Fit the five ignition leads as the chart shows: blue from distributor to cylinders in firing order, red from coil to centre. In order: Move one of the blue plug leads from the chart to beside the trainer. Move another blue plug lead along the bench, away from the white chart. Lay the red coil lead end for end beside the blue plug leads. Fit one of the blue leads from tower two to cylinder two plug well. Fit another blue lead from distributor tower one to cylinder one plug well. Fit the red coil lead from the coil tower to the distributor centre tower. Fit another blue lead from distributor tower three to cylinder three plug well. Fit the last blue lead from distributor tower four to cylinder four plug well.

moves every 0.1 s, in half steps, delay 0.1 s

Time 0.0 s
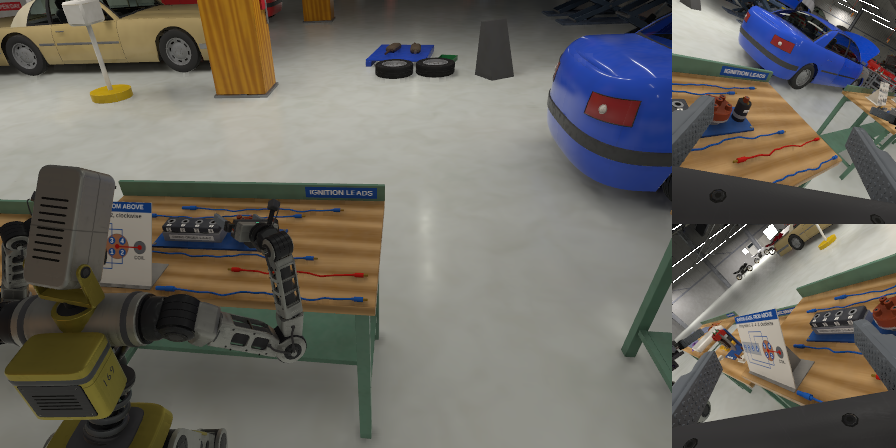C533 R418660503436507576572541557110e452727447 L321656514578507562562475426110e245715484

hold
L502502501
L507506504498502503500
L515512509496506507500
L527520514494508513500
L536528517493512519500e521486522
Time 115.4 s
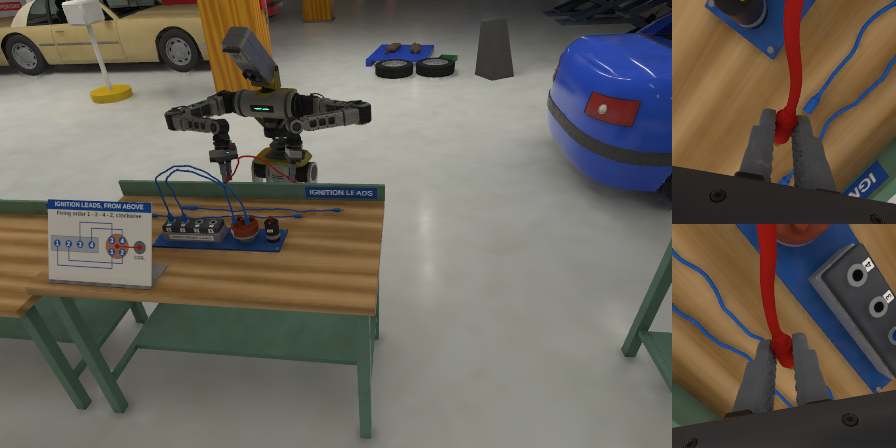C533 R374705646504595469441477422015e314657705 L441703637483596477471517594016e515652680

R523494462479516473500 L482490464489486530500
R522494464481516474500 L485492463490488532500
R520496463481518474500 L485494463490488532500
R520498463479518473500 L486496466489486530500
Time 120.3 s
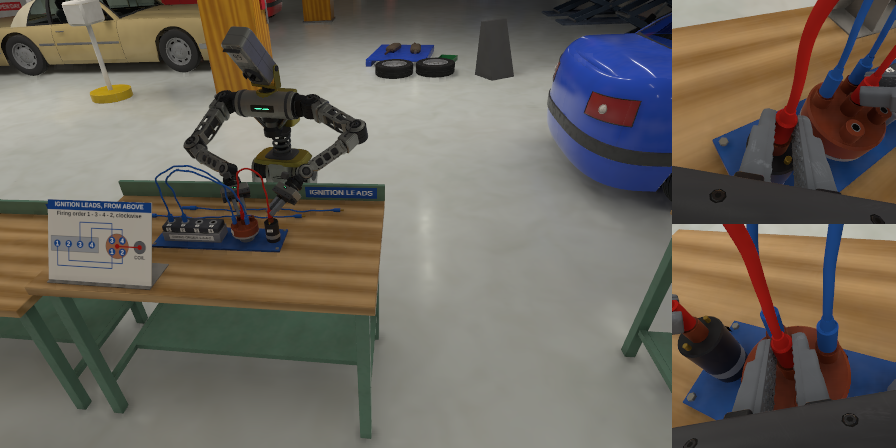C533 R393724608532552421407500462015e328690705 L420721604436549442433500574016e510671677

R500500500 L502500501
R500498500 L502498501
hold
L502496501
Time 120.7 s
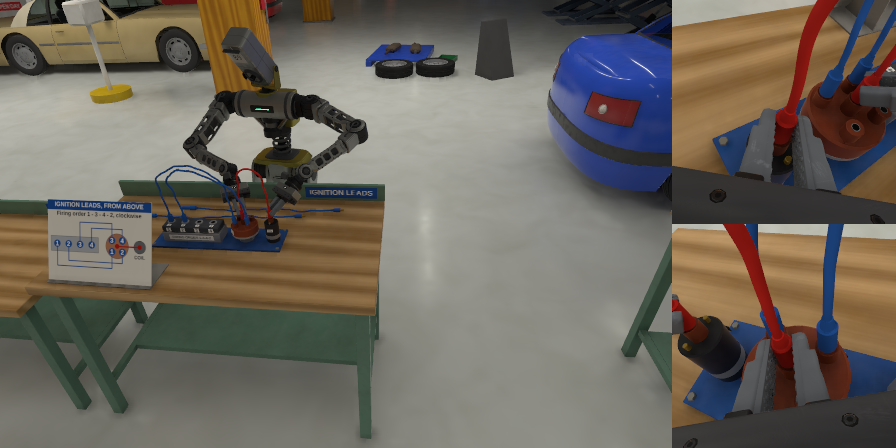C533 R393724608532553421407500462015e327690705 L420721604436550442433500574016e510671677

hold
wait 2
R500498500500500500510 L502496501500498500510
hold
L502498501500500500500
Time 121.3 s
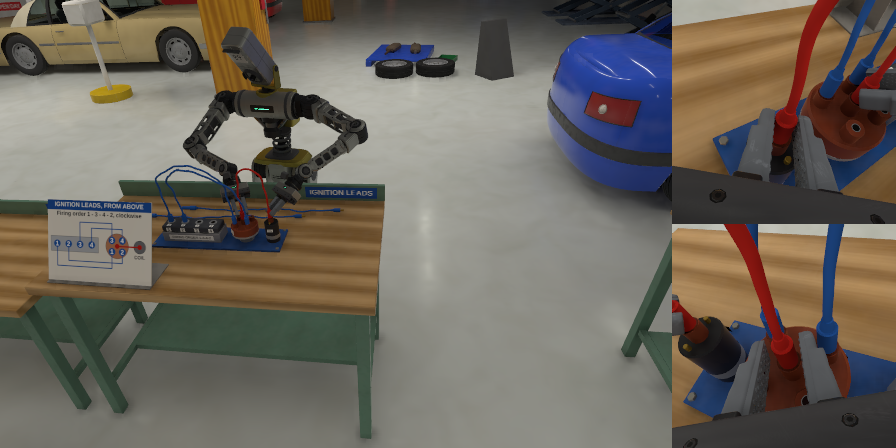C533 R393723608532553422407500462025e327689705 L420721604436550442433500574026e510671677

hold
R501498503 L502498501
R493484519 L514484516
R483468539 L531470530
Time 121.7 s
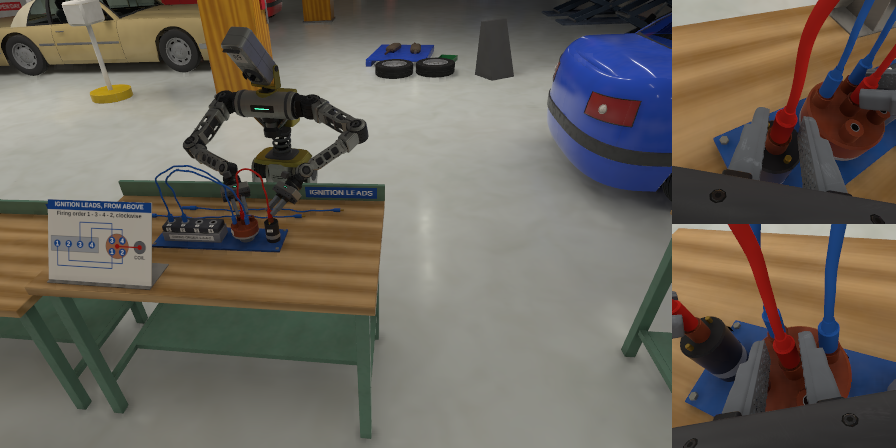C533 R393722608532553422407500462025e327689705 L421720604436550442433500574026e511670677

R478456552 L545454541
R476450555 L551450547
R468456556502498504500e445474525 L545458546501502494500
R460466555505496508503e444464527 L535472542505506489503
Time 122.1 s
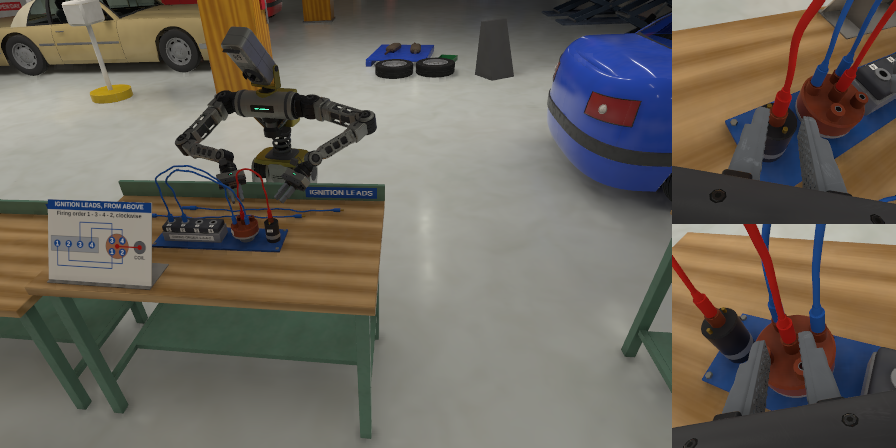C533 R388713620532553422407500462025e317688710 L431710614437551442433500574026e520665686

R443486547511492513500 L521490539506508483500
R428508541516488519505 L510506534507510476500
R418522535519484523500 L502518527509510473500
R413528531519484523500 L499522525510512471504
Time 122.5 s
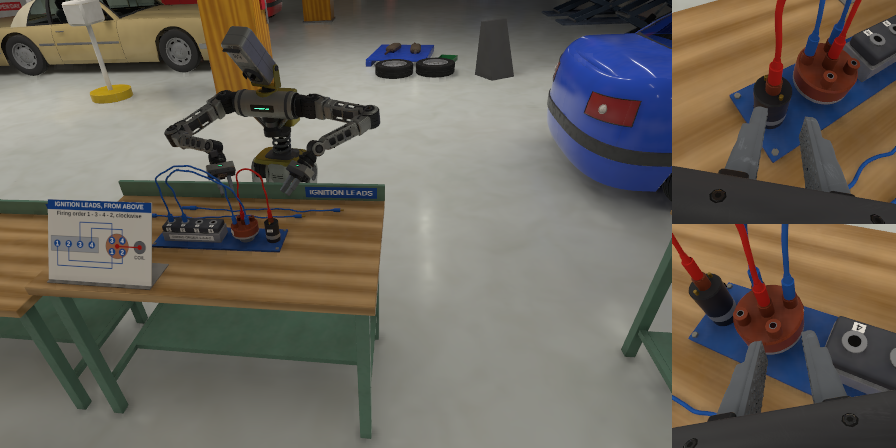C533 R374711630530563429411493455030e305679716 L435709622442563448438506578029e525661692

R410530532519484526500 L496528526511512470500
R410532532519482526504 L494530525511512470500
R410530532519482526500 L493532524511512470500
R410530532519484526503 L494532522510512468505
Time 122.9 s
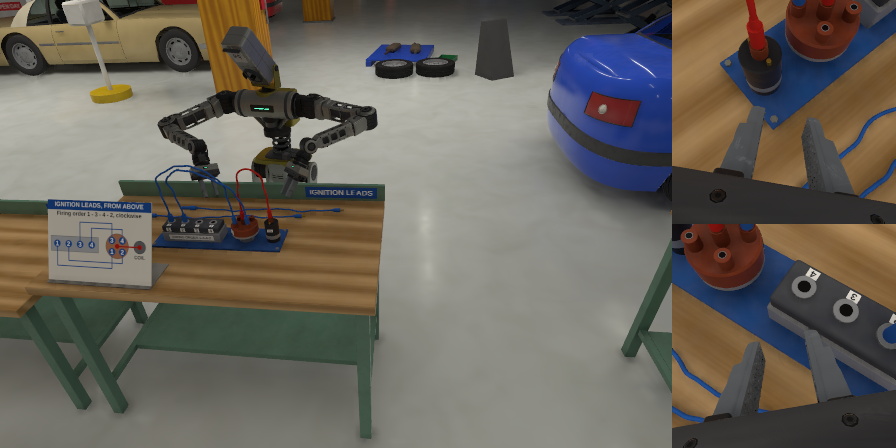C533 R354718637525578443420484442034e296672724 L434715627454579459448513584033e521661688

R410528532519484526500e488492516 L494530522511512467500e467490461
R409528531519482526500e484480523 L495530523511512467500e464488459
R409528531519482526500e486478519 L495528523510512468500
R409526531519484526504e490482513 L497528524511512470504
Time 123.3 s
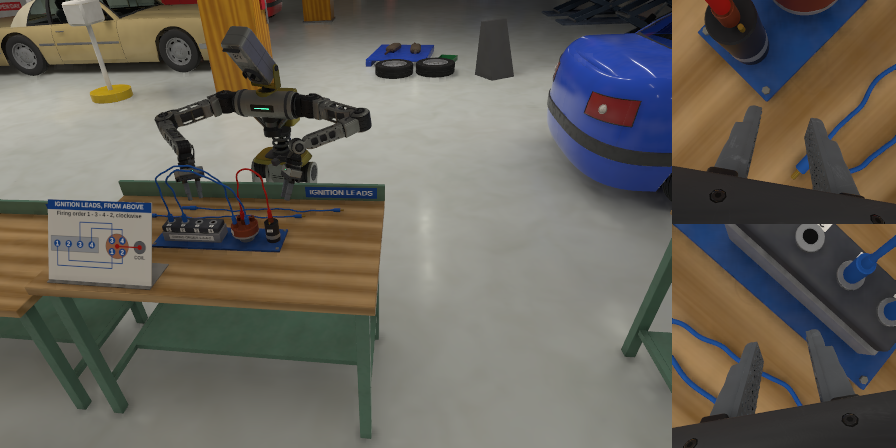C533 R334724645515589458432478430037e292669730 L433722633472591470460518590038e514659679

R409528534521484527500 L496528521513512468500
R410526532519484526503 L496526521511512467503
R417524529519484526500 L496522521510512468500e451488465
R423522526519482526500 L496522521511512470500
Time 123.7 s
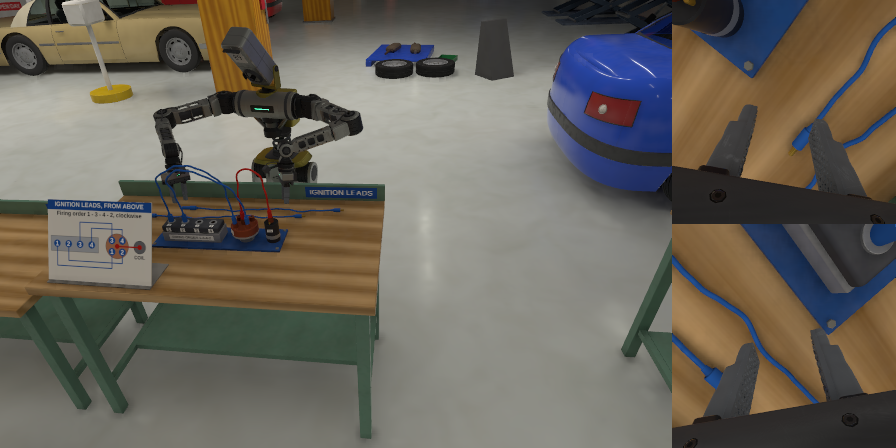C533 R314730652501596473446478419044e289666734 L432728638493598479473518595045e505659671

R434518523519482526500 L497522520511512470500
R444516520519484526500 L499522518510512468500
R453514516518484528500 L499518518510512468500
R458512515518484528500 L499516518511512470500
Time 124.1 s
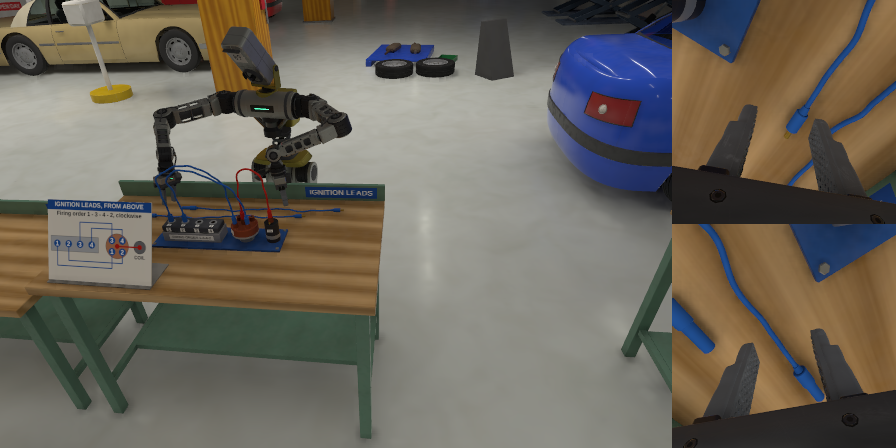C533 R300734657485598487462482409044e290665733 L432732642515598487486515598045e493658664

R464510513519484526500 L500514516511512470500
R469508512519484526500 L501512514510512468500
R470508510518484525500 L499510513510512468500
R471508508518484525500 L499510513510512471500
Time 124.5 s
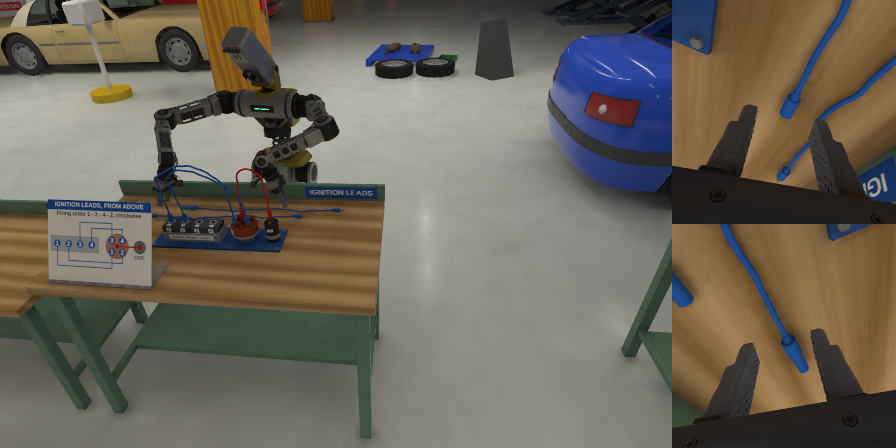C533 R292736660466594498477490403044e292664728 L432735645537593493498509600045e480659660

R473508509519482526500 L500510512510512471500
R476506509518484525500 L502508513510512471500
R485502505510490515500 L500504507506506483500
R495500501504498505500 L499500502501502494500
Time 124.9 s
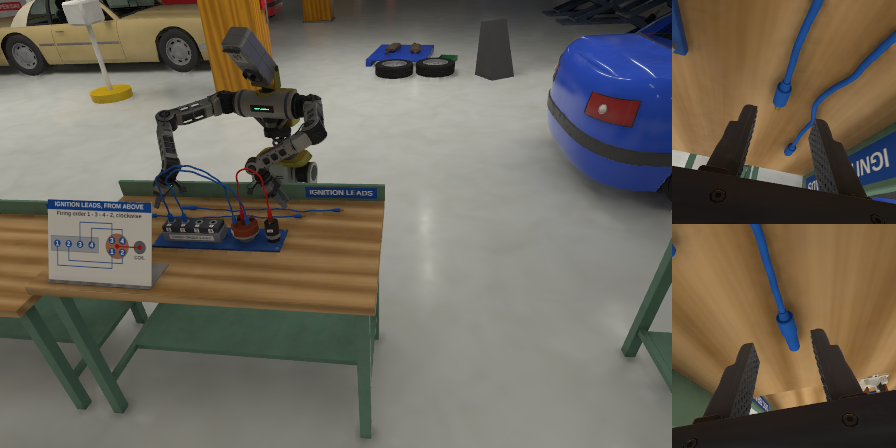C533 R287737662450586505490499401044e295665724 L432737648555583495508500600045e467661658

hold
R502500501500500500500
hold
R500500500
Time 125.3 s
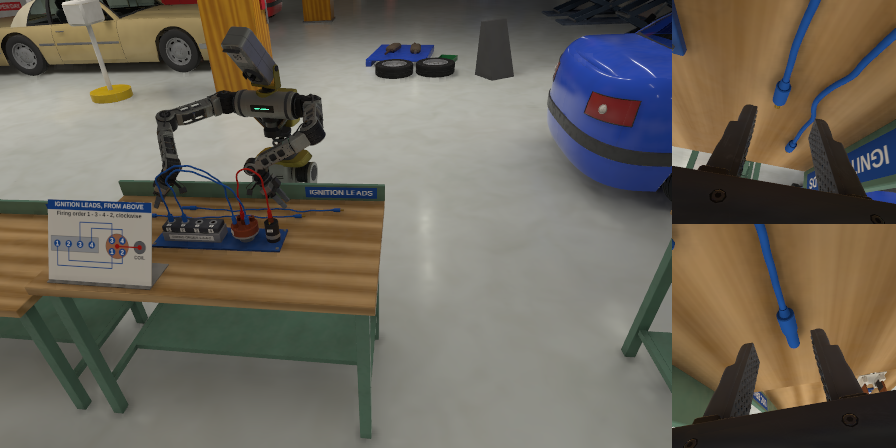C533 R287737662449586505490500400044e295665724 L432737648556582495508500600045e465661657

R498504499500500500495 L503504499500500500493
R484524500 L518524497
R468544502500500500495 L533544496500500500493
R464550502 L536550494
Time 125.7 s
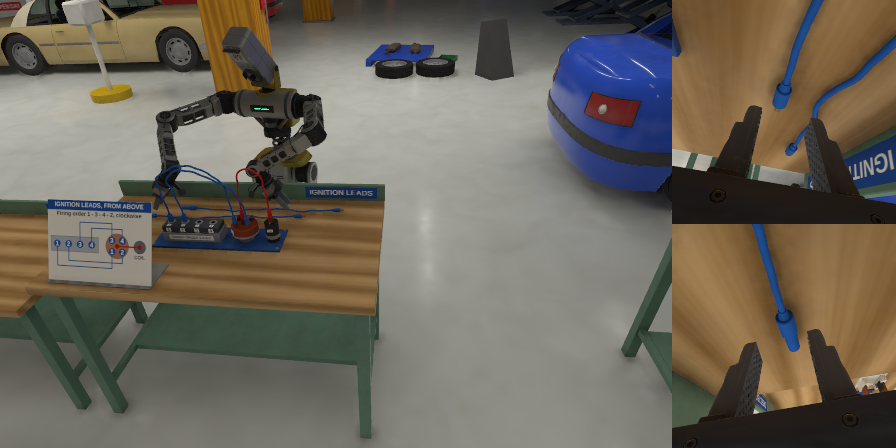C533 R284741662449586505490500400034e295666724 L434741648557582495508500600031e466662658

R467546501498498499500 L535546493
R477538500 L526538495
R483528501 L517530499
R488524500 L512524500499502502500
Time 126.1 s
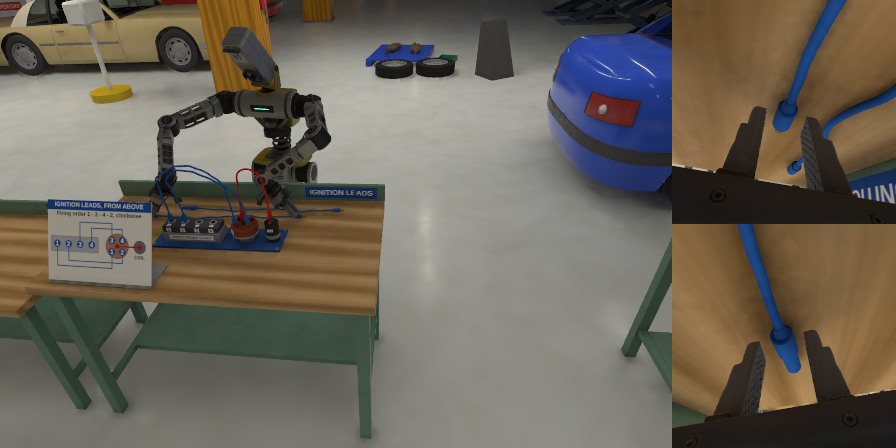C533 R278750662449586505491500400034e296671724 L441750647557582495508500600031e471667658

R490520501 L510520499
hold
hold
R497506501
